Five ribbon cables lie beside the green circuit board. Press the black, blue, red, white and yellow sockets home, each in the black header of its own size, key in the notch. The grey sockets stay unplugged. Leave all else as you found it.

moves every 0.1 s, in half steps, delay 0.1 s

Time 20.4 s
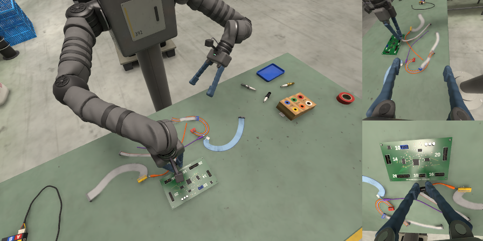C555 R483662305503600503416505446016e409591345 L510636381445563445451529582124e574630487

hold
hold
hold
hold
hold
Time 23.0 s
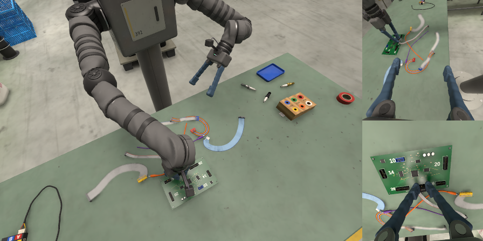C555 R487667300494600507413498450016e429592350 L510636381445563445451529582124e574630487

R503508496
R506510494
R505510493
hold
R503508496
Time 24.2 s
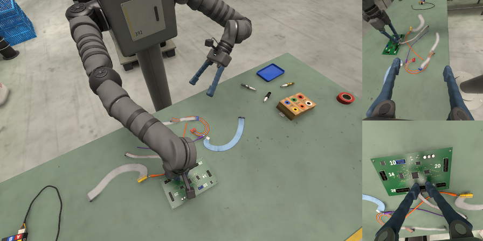C555 R487668299494600507413498450016e433592352 L510636381445563445451529582124e574630487

R500500500500500500509
hold
hold
R500496500
R500482500
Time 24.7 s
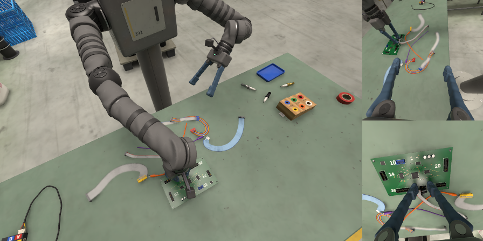C555 R487668299494600507413498450026e432592352 L510636381445563445451529582124e574630487

R500468500
R500470500
R498482501
R492494511
R486500521
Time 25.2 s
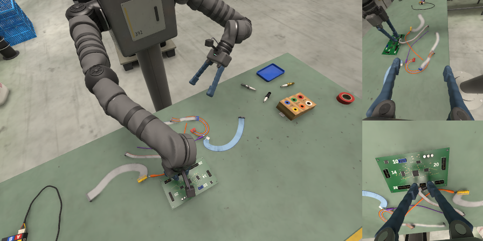C555 R487663299494600507413498450025e431589351 L510636381445563445451529582124e574630487

R488500520
hold
R498500505
hold
hold
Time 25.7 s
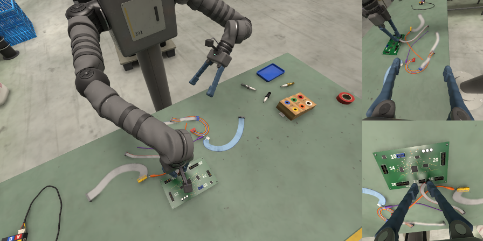C555 R485663301494600507413498450025e424589349 L510636381445563445451529582124e574630487

hold
R498500501500500500475
hold
hold
hold
hold
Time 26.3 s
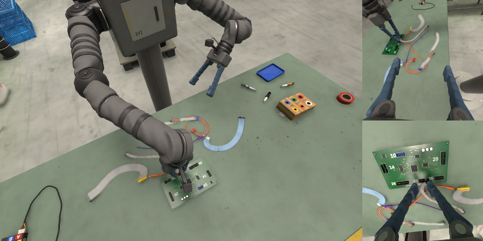C555 R485663302494600507413498450023e424589348 L510636381445563445451529582124e574630487

hold
R500502500
R500510500
R500518500
R500526500
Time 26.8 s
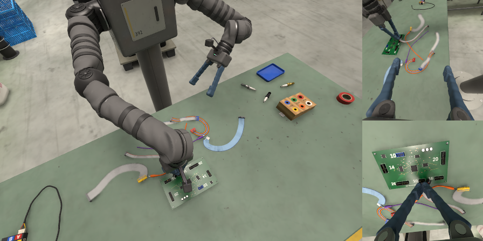C555 R485663302494600507413498450000e424589348 L510636381445563445451529582124e574630487

R502528499
R502526499
R502524499
R499522498
R495522498
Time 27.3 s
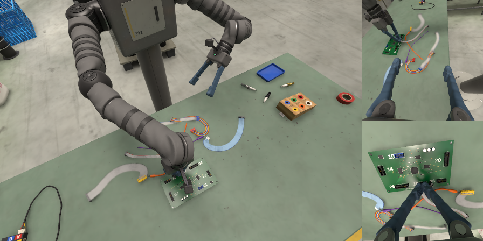C555 R486668302494600507413498450000e425592349 L510636381445563445451529582124e574630487

R494522497
hold
hold
hold
R496504497
R498486501
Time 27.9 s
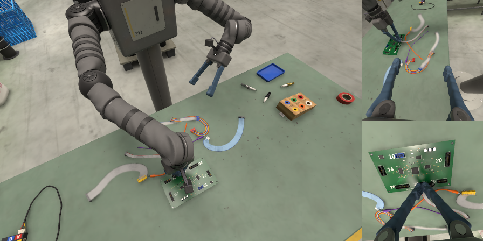C555 R486668302495600507413499450000e425592349 L510636381445563445451529582124e574630487

R500468500
R503454501500500500540
R503462501500500500540
R502480499500500500540
R500494500501500502540
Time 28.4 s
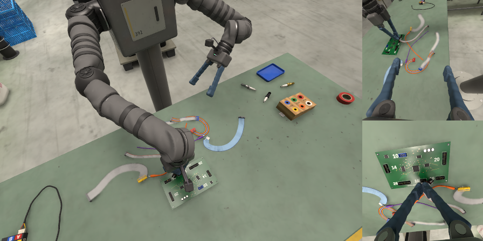C555 R486662302494600507413498450001e424589349 L510636381445563445451529582124e574630487

R500498500500500500540
R500500500500500500523
hold
R500500500
hold
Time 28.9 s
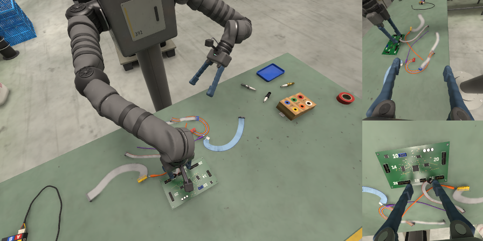C555 R486662302494600507413498450057e425588349 L510636381445563445451529582124e574630487

hold
hold
hold
hold
hold
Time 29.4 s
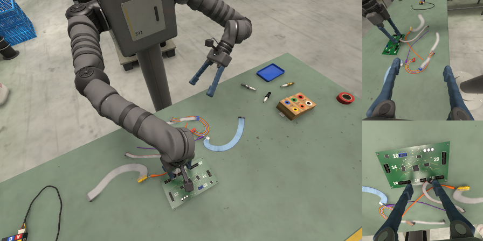C555 R486662302494600507413498450057e425588349 L510636381445563445451529582124e574630487

hold
hold
R499500498496512502467
R496500497492524502500
R494500494487536505500
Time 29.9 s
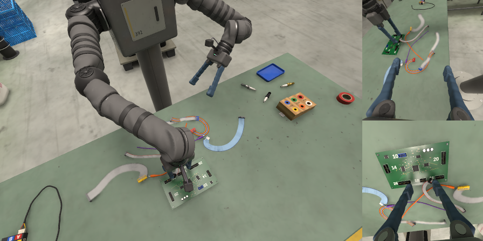C555 R486662302494600506412497453057e425588349 L510636381445563445451529582124e574630487

R491500491485542506500
R488502490485544506500
R488502490483546507500
R488504490483546507500
R488504490483546507500
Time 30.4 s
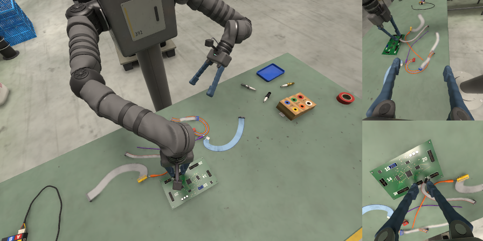C555 R484662300490599497402490483024e421588347 L510636381445563445451529582124e574630487

R485504490483546507500
R485506490483544507500
R485506490483544507500
R488506490483544507500
R488506490484546504500
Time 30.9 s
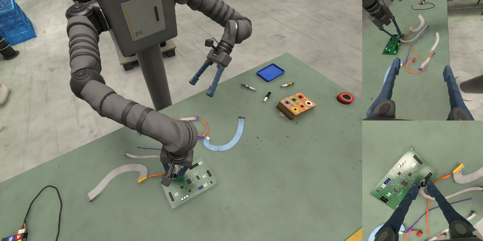C555 R481663298483598490403485518024e421589347 L510636381445563445451529582124e574630487

R489508492484544504500
R490508494485540506500
R494508497487534505500
R497514499491524505500
R497520499
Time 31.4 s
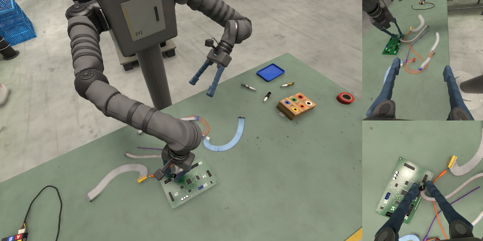C555 R479664297477596485412486545024e423590348 L510636381445563445451529582124e574630487

R499524498
R500520500
R500512500
R500506500
hold
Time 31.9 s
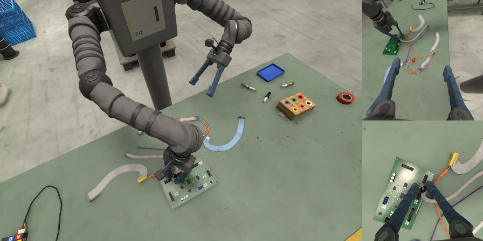C555 R479668296475596485415486550024e425592349 L510636381445563445451529582124e574630487

R500502500500500500486
hold
hold
hold
hold
hold
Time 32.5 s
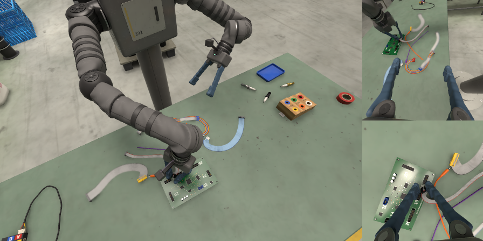C555 R479669296475596484415486550018e425592349 L510636381445563445451529582124e574630487

hold
hold
R501480502499498498494
R499458503499498498504
R494424506496496497500e464462483
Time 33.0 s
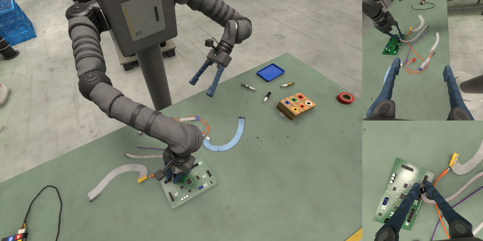C555 R479667296475595484415486550014e425592349 L510636380445563445451529582124e574630487

R484400508495496498500
R473388512492494497500
R464384517490494498500
R453390523490494498500
R446392526490494498500
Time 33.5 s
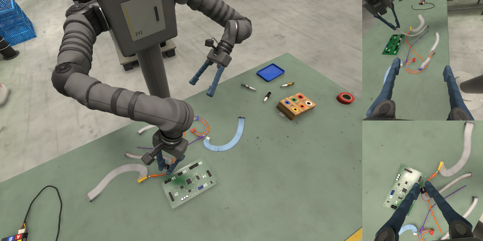C555 R475649298478595478413490548014e413581345 L510636381445563445451529582124e574630487

R439398530490494498500
R433402531490494498500
R426408535488494499500
R422412537488494499500
R417416539488492499500
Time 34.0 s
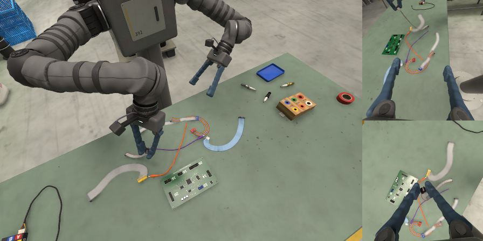C555 R461625305481593467410497543014e394568344 L510636381445563445451529582124e574630487

R414418539490492498500
R412422540490492498500
R411426540490494498500
R409430541488494499500
R406432541488494499500
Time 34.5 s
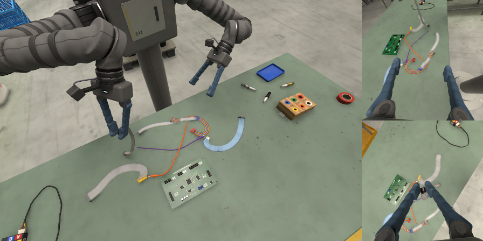C555 R445610313485590459408502538014e372559348 L510636381445563445451529582124e574630487

R404434541488494499500
R402438541490494498500
R400440542490494498500
R401444539490494498500
R413452532491494500500
